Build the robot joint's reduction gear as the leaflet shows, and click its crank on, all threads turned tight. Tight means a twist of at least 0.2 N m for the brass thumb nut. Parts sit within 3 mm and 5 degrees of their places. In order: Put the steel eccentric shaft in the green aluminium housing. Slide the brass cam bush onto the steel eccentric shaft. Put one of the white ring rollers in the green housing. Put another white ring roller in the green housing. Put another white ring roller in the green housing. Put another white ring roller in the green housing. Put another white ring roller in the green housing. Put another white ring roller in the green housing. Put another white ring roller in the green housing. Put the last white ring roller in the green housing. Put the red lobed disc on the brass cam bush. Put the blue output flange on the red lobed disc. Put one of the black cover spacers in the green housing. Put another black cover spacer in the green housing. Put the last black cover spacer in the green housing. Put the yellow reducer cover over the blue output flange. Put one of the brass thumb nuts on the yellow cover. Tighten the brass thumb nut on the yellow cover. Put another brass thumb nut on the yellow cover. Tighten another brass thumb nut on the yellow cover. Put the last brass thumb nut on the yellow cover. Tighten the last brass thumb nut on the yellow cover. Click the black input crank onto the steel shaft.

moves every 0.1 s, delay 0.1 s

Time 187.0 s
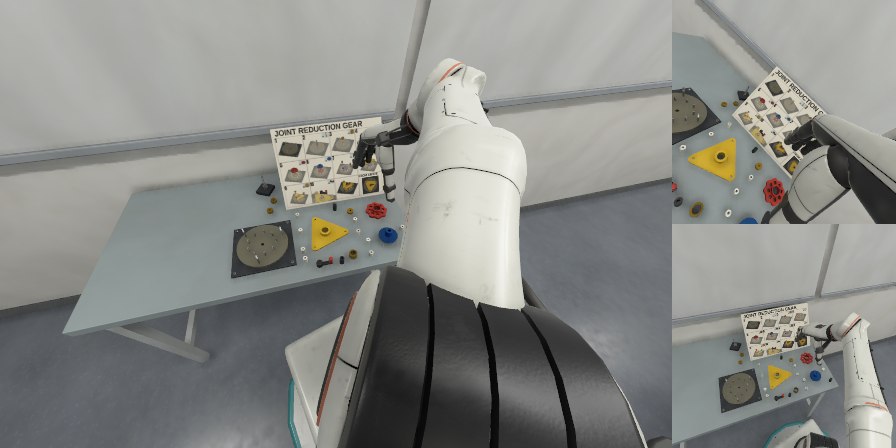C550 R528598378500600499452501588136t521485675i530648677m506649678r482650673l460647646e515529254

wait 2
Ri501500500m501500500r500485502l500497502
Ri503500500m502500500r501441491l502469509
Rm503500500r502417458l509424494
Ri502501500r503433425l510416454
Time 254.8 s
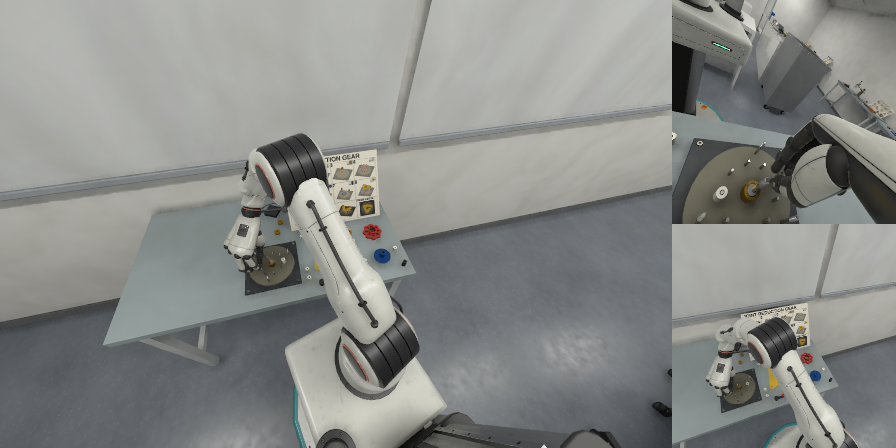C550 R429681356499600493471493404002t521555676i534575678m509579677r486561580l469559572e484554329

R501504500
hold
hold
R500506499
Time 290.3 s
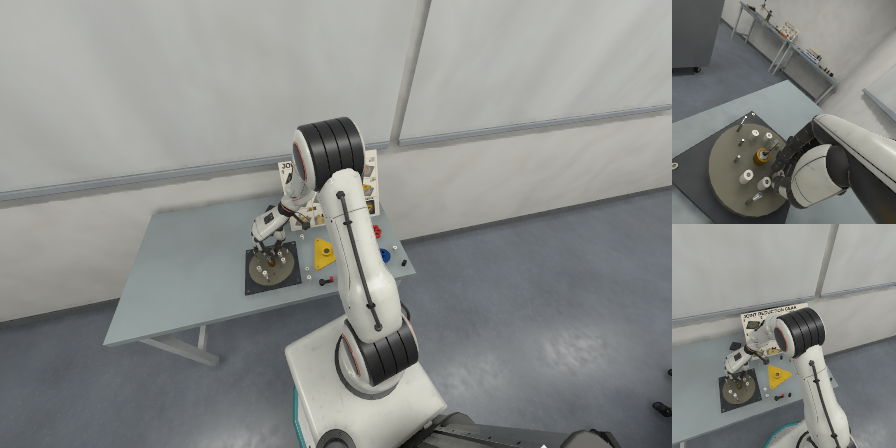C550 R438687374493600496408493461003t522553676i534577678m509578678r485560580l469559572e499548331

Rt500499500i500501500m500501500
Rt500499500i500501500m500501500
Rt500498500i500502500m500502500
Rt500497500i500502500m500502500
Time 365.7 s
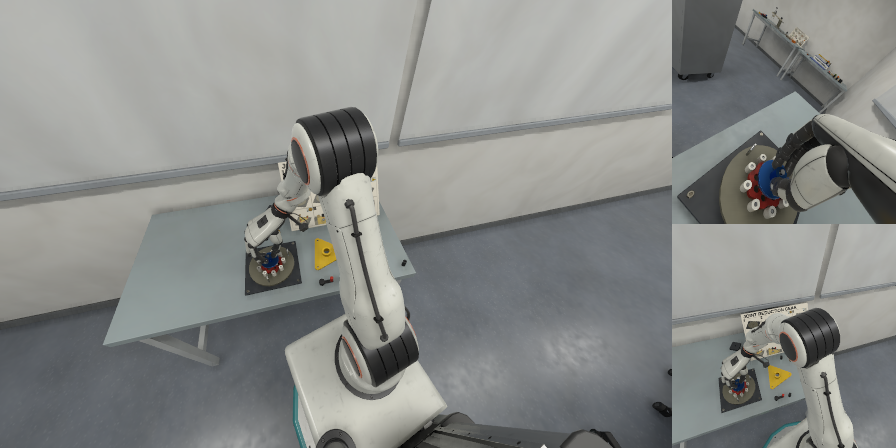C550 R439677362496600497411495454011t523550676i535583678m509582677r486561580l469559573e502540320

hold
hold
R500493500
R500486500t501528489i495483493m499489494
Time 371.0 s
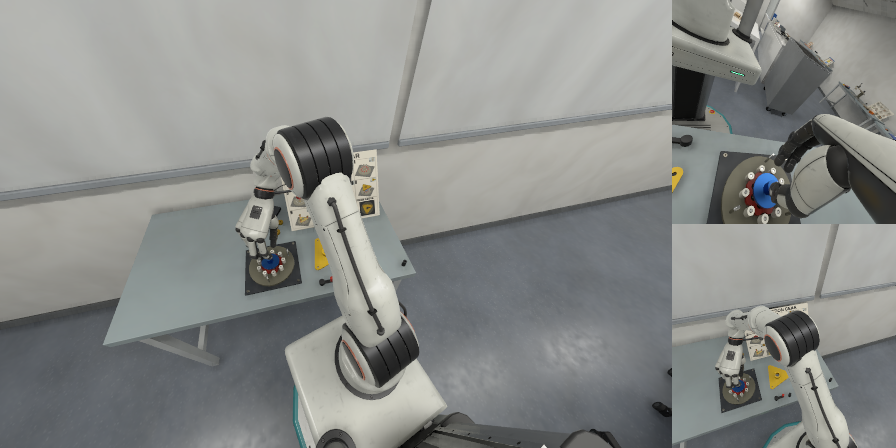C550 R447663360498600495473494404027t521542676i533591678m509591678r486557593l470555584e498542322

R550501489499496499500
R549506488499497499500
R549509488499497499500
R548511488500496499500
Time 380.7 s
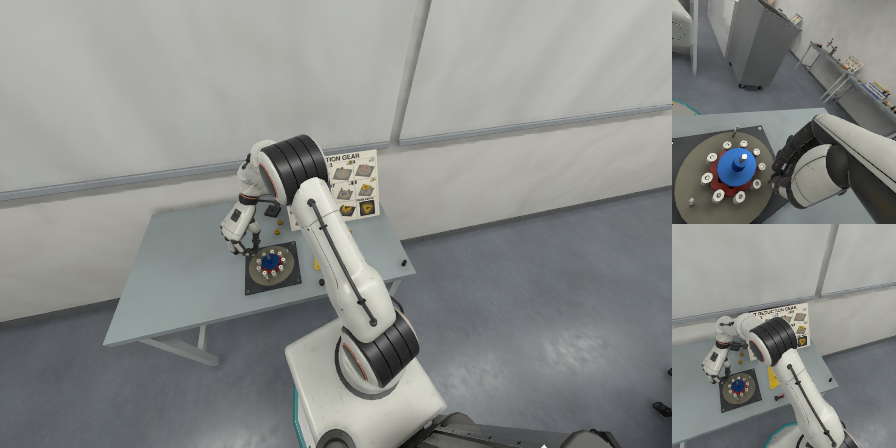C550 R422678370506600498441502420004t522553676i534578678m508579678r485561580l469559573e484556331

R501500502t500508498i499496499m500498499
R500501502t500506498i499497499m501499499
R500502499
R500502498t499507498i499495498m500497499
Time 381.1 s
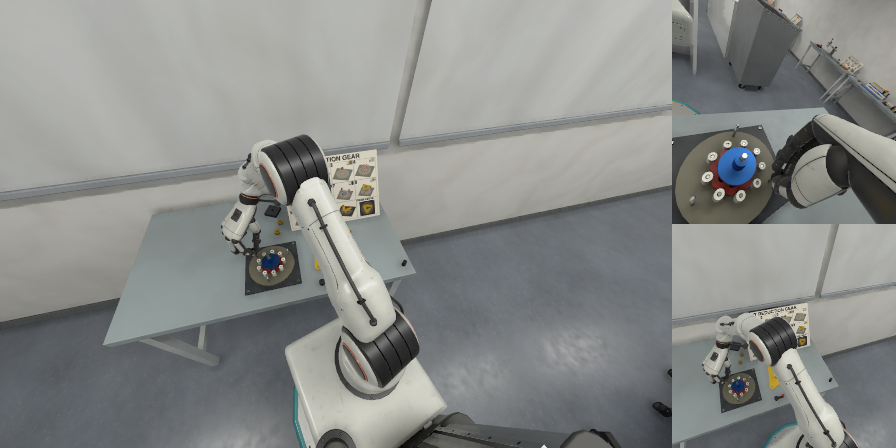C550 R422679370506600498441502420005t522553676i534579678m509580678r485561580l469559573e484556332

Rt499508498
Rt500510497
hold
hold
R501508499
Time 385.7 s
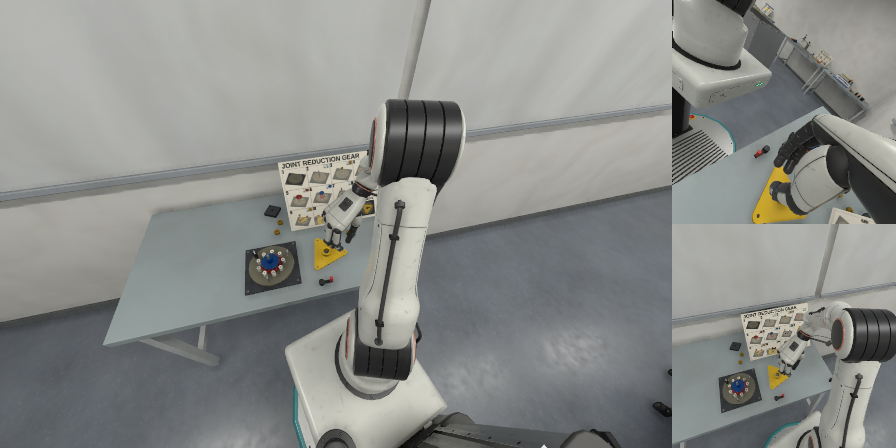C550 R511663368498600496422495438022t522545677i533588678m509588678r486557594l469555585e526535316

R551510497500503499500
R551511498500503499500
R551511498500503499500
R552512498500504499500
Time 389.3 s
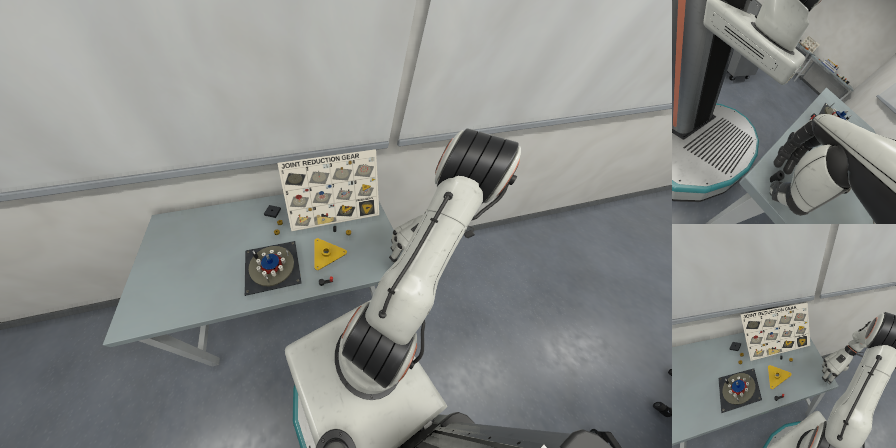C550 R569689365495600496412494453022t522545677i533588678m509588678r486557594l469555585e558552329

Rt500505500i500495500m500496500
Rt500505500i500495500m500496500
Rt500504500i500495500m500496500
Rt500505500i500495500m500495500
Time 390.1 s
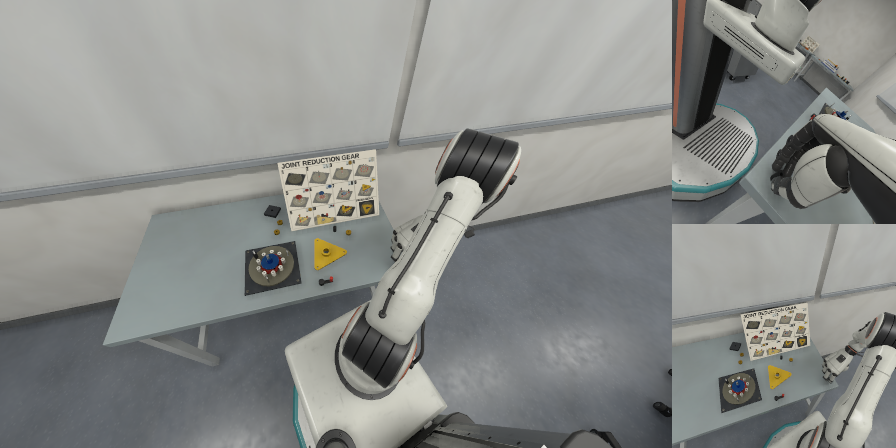C550 R569689365495600496412494453006t522553676i534580678m509580678r486558593l470556583e558552329

R498494499m500498499r500500496l501501496
R495485498m500497499r500500496l501501496
R484479497r500501496l501501497
R469478495r500501496l500501497
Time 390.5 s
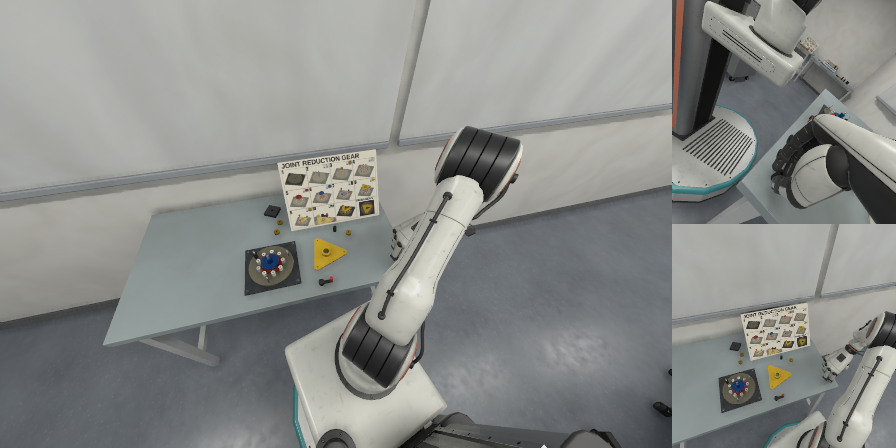C550 R567685365495600496412494453005t522553676i533580678m509580677r486558588l470557579e557550328

R457481493t500507498r500501496l500501497
R452483492t500508498i499496499r500501496l500501497
R449486492t501509498m500496499r500501496l500501497
R447488491m500496498l500501497
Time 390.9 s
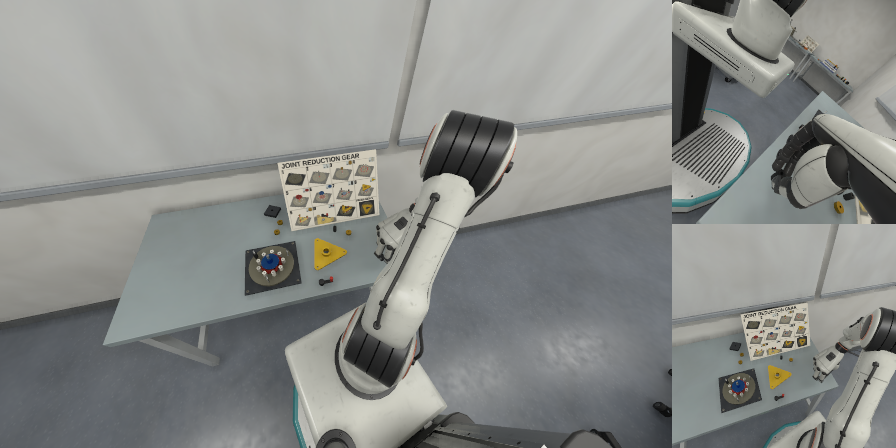C550 R549677362496600497412495452005t522554676i533580678m509580678r486559583l469559575e547541321

R447490491i499495498r499502498
R448490491r499502498
R448491491
R448492492
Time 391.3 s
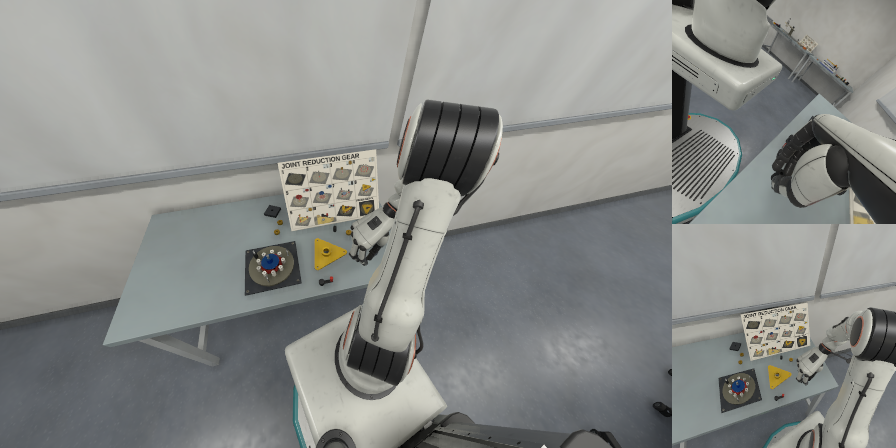C550 R527673358497600496412495452005t522554677i533580678m509580677r485561580l469559572e536535315

R447493492
R446493491
R446494491
R447495491
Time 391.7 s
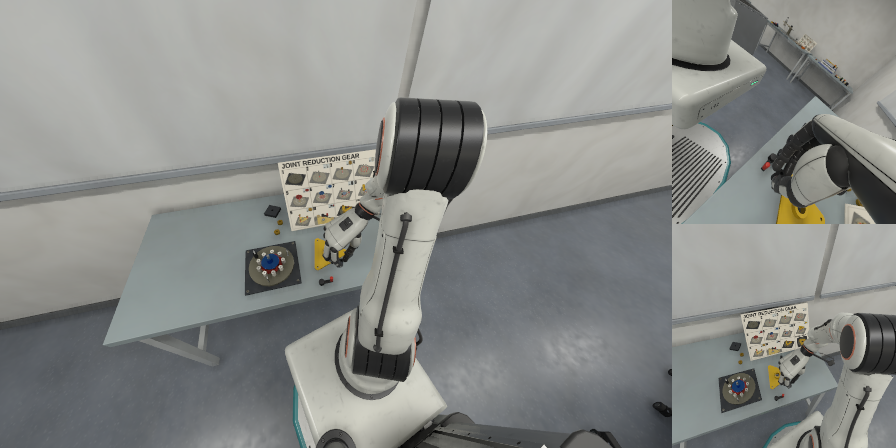C550 R504670354497600496412496452005t522554677i533580678m509580677r485561580l469559572e527531308

R448495492
R448495492
R448496492
R447497492
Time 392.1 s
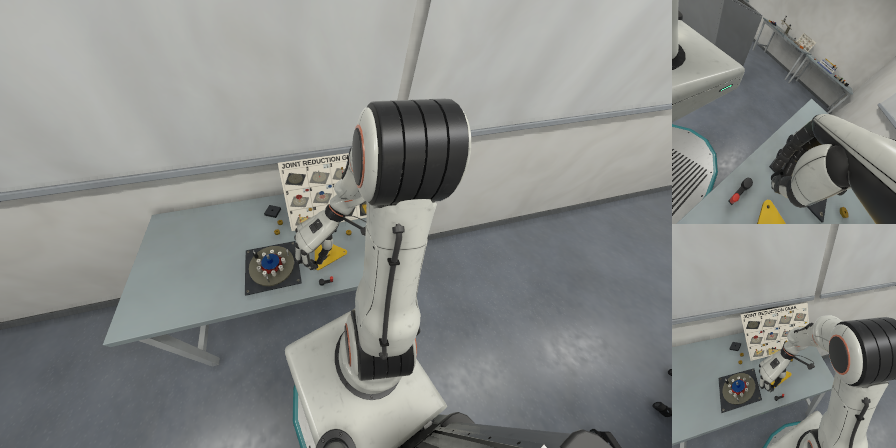C550 R479668350497600496412496452005t522554677i533580678m509580677r485561580l469559572e519530303

R448498492
R448498492
R448499492
R449501492
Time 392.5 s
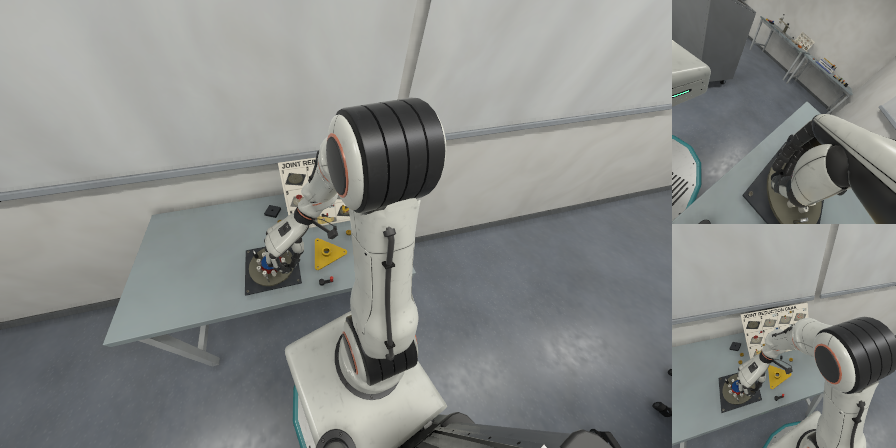C550 R456668346498600496412496452005t522554677i533580678m509580677r485561580l469559572e512530303

R455505493
R463508495
R477507496
R491503499
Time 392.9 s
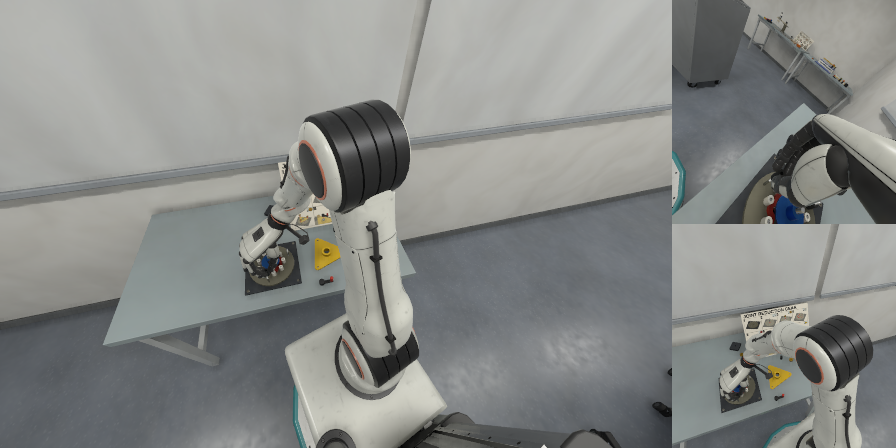C550 R441671343497600496412496452005t522554677i533580678m509580677r485561580l469559572e506532306

R499500500
hold
hold
R500500500500500501500
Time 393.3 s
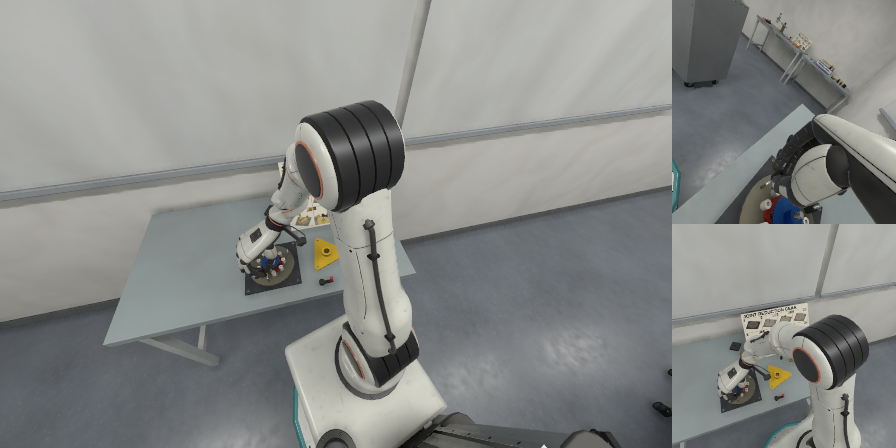C550 R440671344496600496412495452005t522554677i533580678m509580677r485561580l469559572e506532306

R500500500500500500500
R499501499500500494500
R498502499499500489500
R498504499500500492500
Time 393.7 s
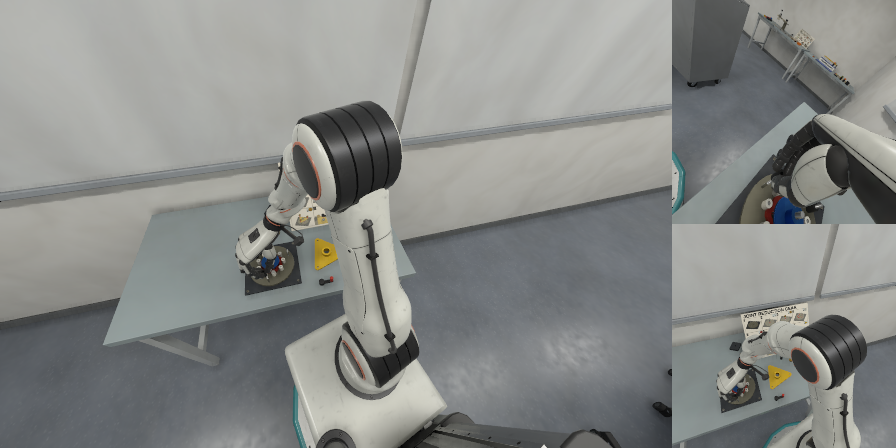C550 R440672343502600496412499452005t522554677i533580678m509580677r485561580l469559572e505533307

R500505500
R502504499
R501501500
hold
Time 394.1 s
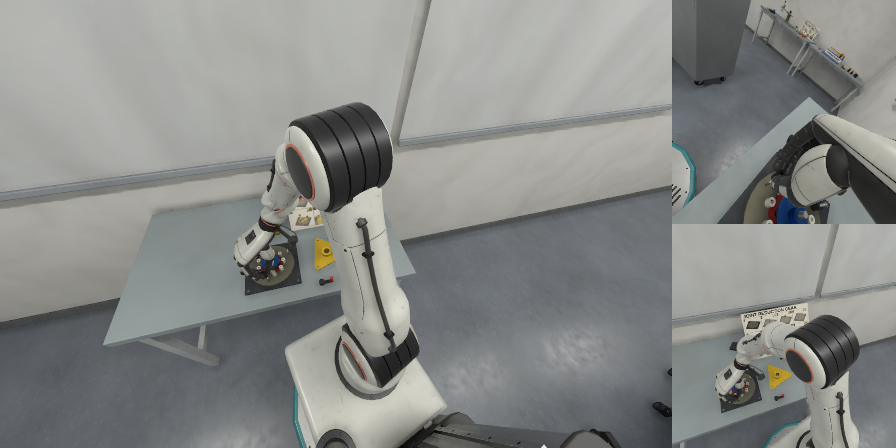C550 R440673343506600496412504452005t522554677i533579678m509580677r485561580l469559572e503533307

hold
R501502500
R501503500500500499500
hold
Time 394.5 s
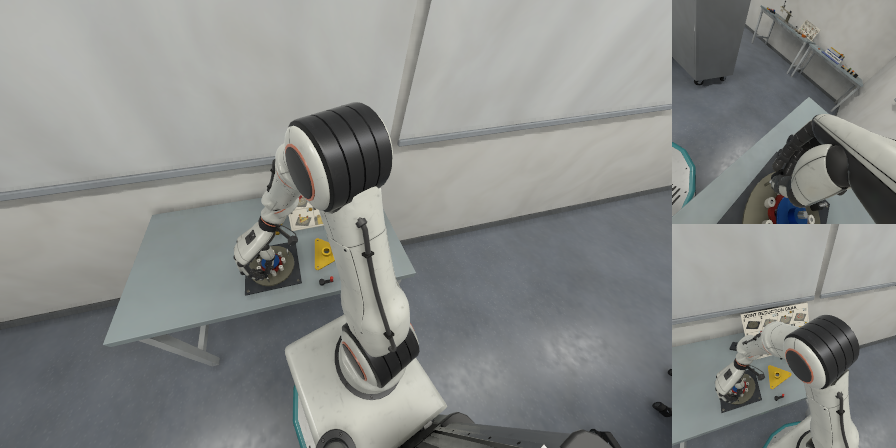C550 R439673344507600496412504452005t522554677i533579677m509580677r485561580l469559572e503534308

hold
Rt500509497i500496499
hold
R502501500
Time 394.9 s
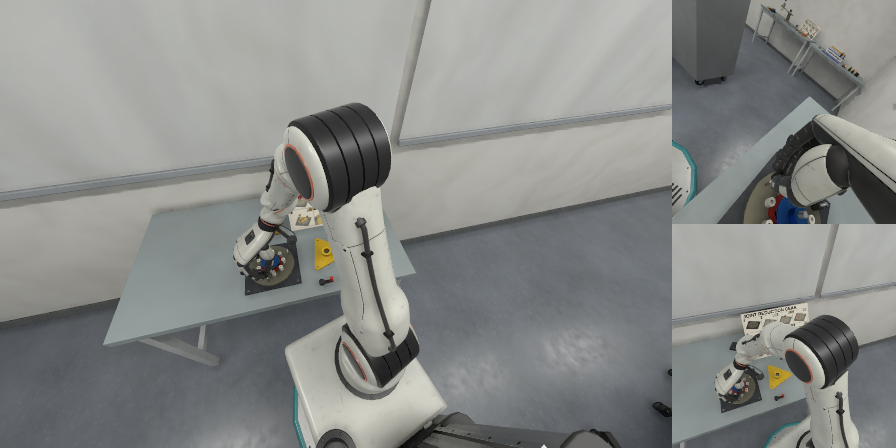C550 R439673344507600496412504452004t522555676i534580678m509580677r485561580l469559572e502534308

R502497500
R501492500
R501493500t500507498i499496499m499497499
R501496499t500505498i499497499
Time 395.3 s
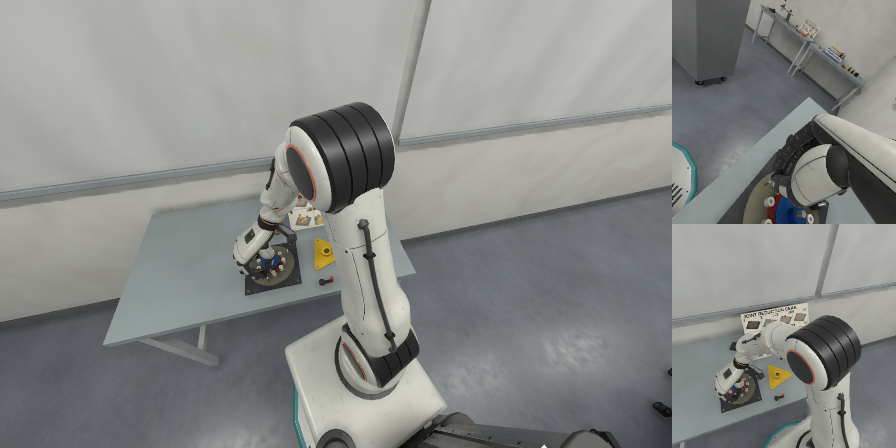C550 R439672344507600496412504452004t522555676i534580678m509580677r485561580l469559572e503533307

hold
Rm500497499
hold
hold
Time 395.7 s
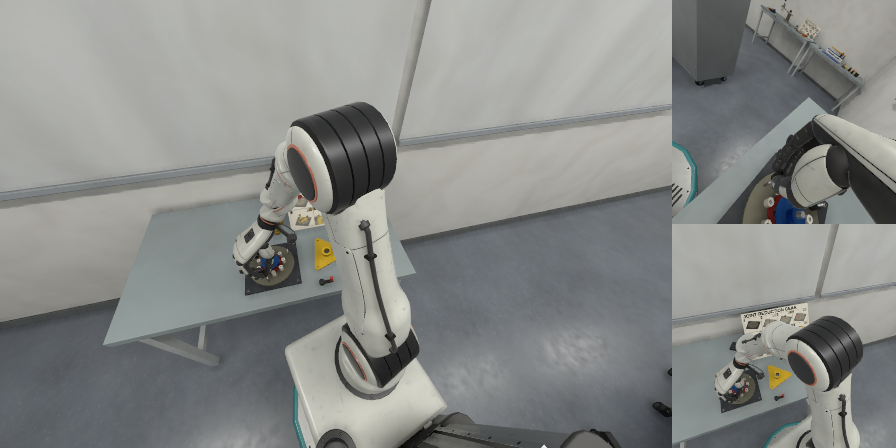C550 R440671343507600496412505452005t522554676i534580678m508580677r485561580l469559572e504533306

hold
R502499500
hold
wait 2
R501501500499500501500
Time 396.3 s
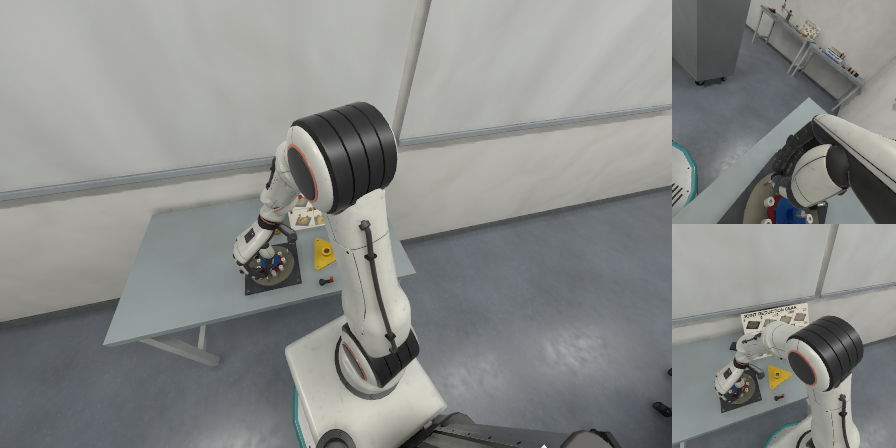C550 R440671343507600496412504452005t522554676i534580678m508580677r485561580l469559572e504533306

R502502501498500502500
R502505501
R501506500
R500504499
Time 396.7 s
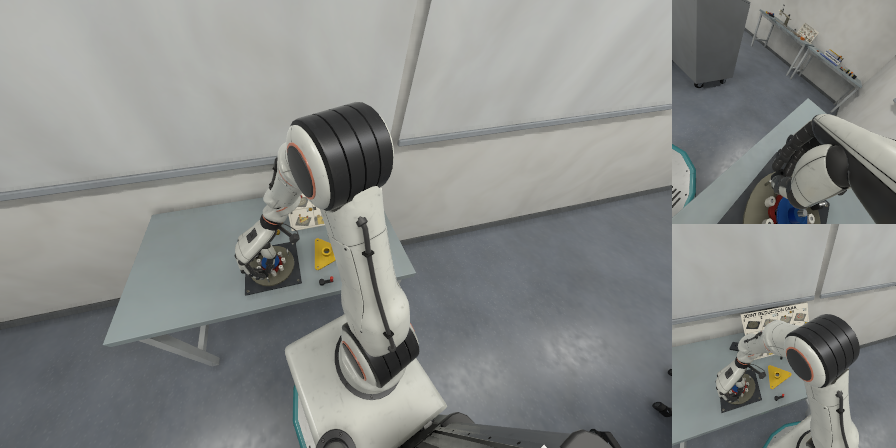C550 R440673344506600494412502452005t522554676i534580678m508580677r485561580l469559572e503534308

hold
Rt501507498i499497499
Rt501508498i499496499m500497499
Rt501509498
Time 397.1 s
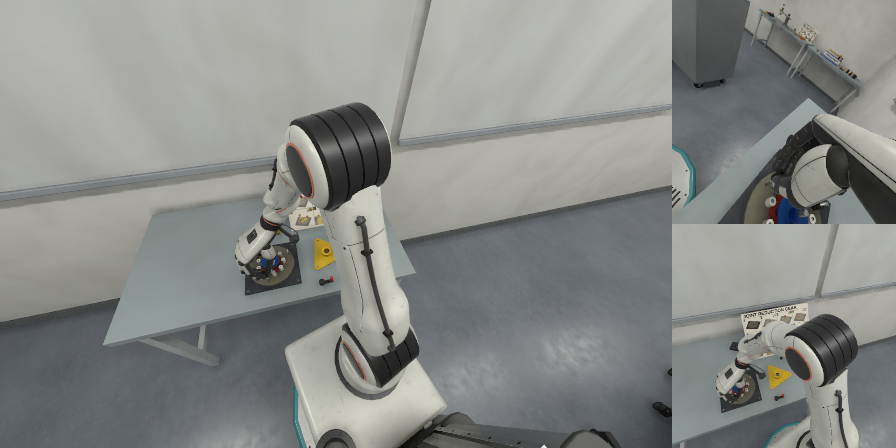C550 R440673344505600494412502452004t522554676i534580678m509580677r485561580l469559572e503534308

R501502499
R501503499i499495498m500496498
hold
hold
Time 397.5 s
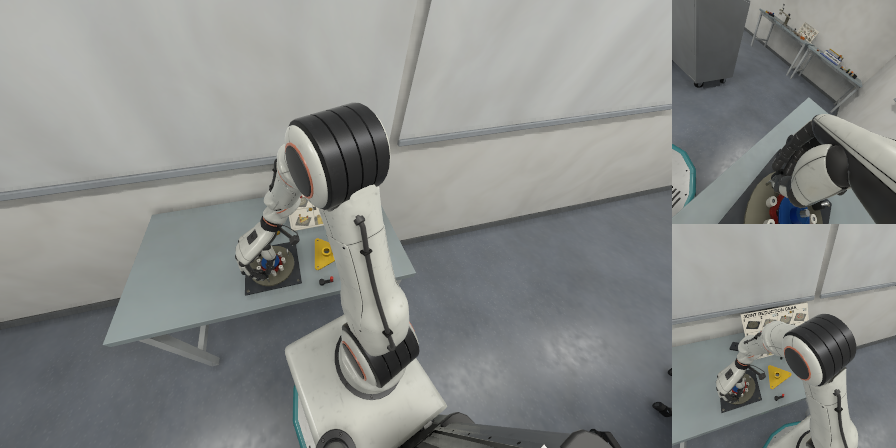C550 R440674344506600494412502452004t522554676i534579678m509580677r485561580l469559572e502534309

hold
R501504500
R501509500
R501511500
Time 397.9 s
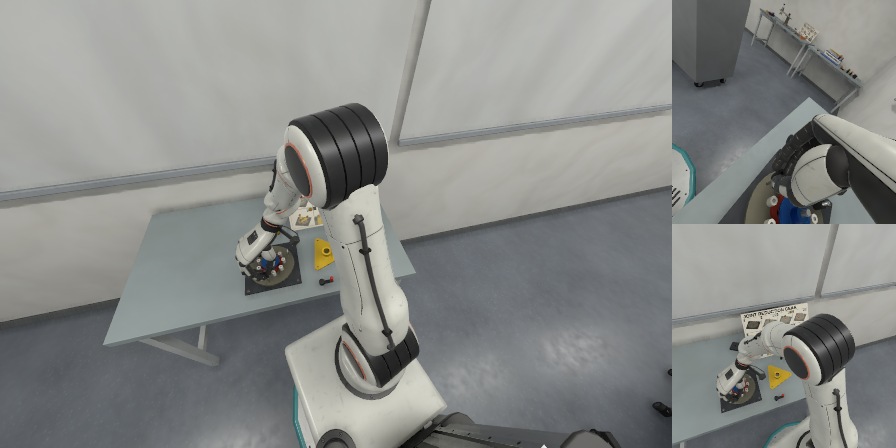C550 R440676344506600494412502452004t522554676i534579678m509580677r485561580l469559572e502535310

R501508499
R501504499
hold
hold
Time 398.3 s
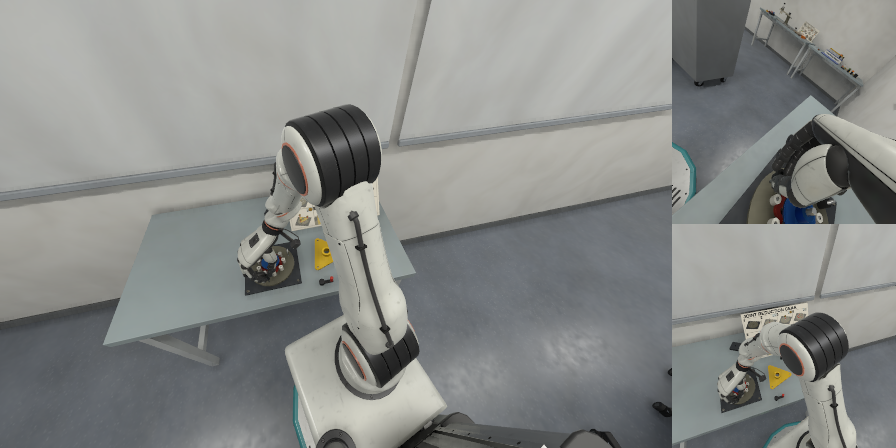C550 R440679344506600494412502452004t522554677i534579678m509580677r485561580l469559572e501536312

hold
R500506499
R500513500
R500514500
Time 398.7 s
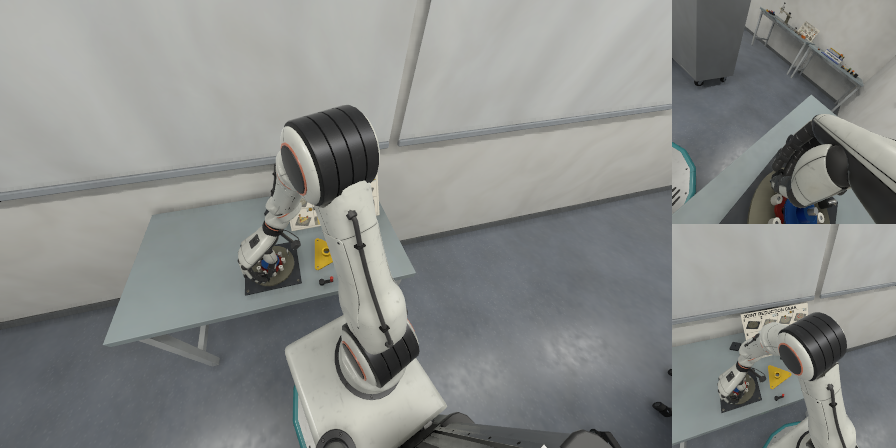C550 R440682344506600494412502452004t522554677i534579678m509579677r485561580l469559572e499537313

R500510500
R501505499
hold
hold
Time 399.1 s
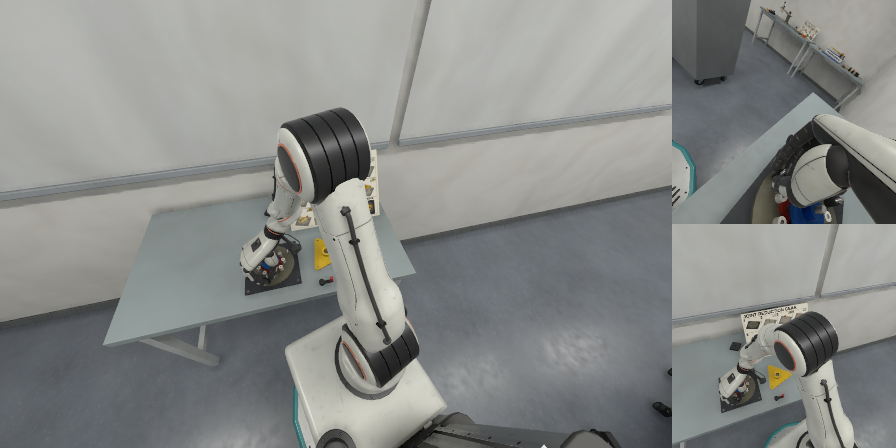C550 R440685344506600494412502452004t522554677i534579678m509579677r485561580l469559572e498538315

hold
Rt500505499i499498500m500499500
Rt500501500i500499500m500499500
Rt500499500i500501500m500501500
Rt500499500i500502500m500502500
Rt500498500i500503500m500503500
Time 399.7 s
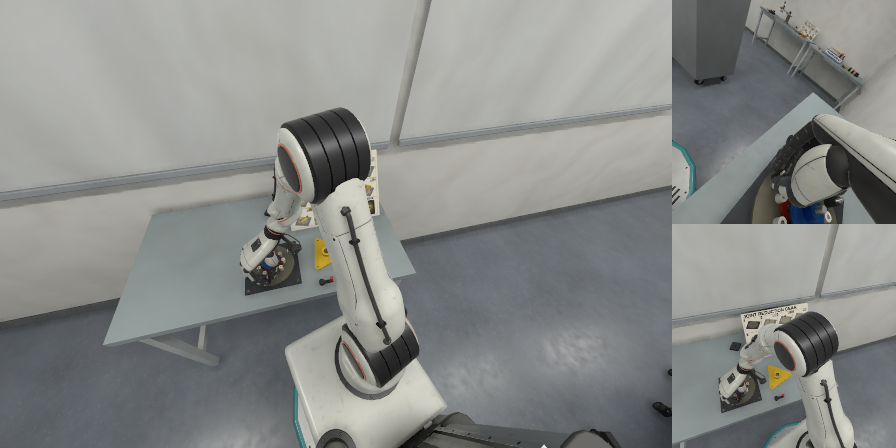C550 R440685343506600494412502452006t522552677i534580678m509580677r485561580l469559572e498538315

Rt500498500i500503500m500503500
Rt500493499i500506500m500506500r500500504l501498504
Rr500499506l500498504
Rt500496500r501495507l501497508
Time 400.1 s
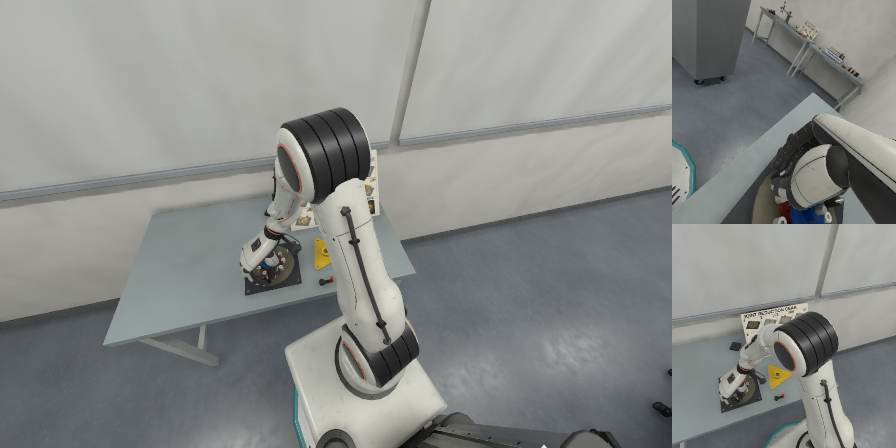C550 R440685343506600494412502452014t522549677i534584678m509584677r485560581l469559573e498538315

Rm500501501r500498507l500499505
R500493500r500499507l500500504
R500482500l501500502
R503470502501499500500r500500503l501500502
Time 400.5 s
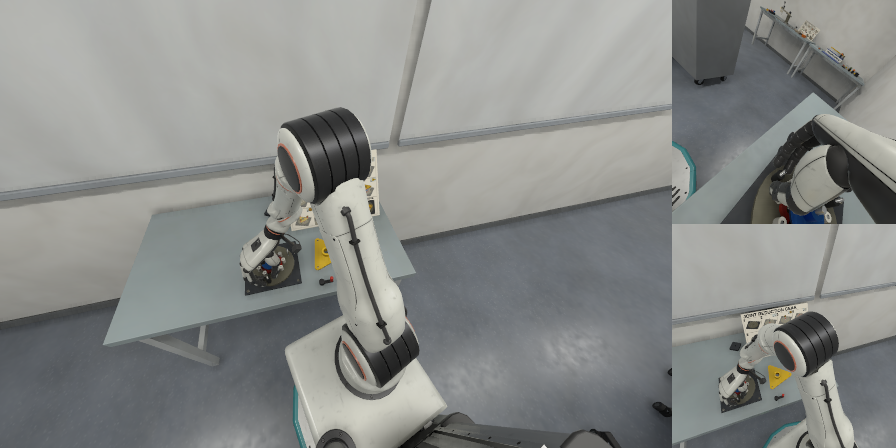C550 R440683343506600494412502452022t522545677i534587678m509588678r486557591l469557581e500537313

R507461505501497501500l501500502
R515462513500495501500r500500501l500500502
R524469525499494501500l500499502
R531478532499494501500
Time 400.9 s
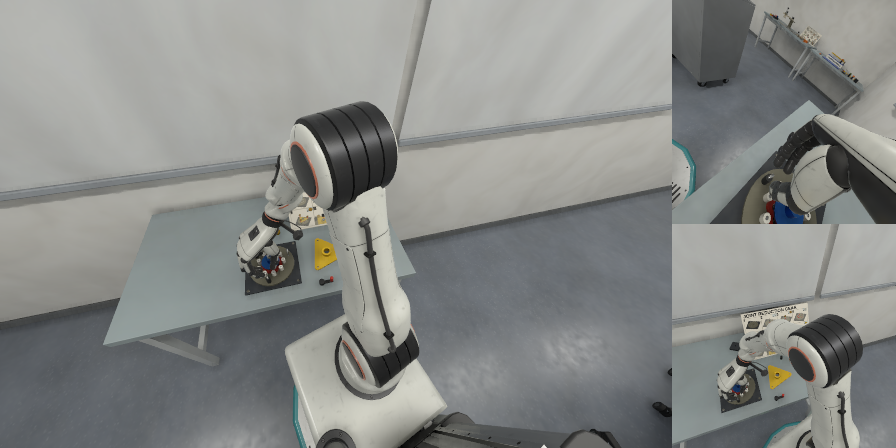C550 R444667348504600496415501448022t522545677i534587678m509588678r486557594l469556584e506533308

R534485536499494501500
R535491536499494501500l501500500
R537495538500494500500
R536498537500494500500
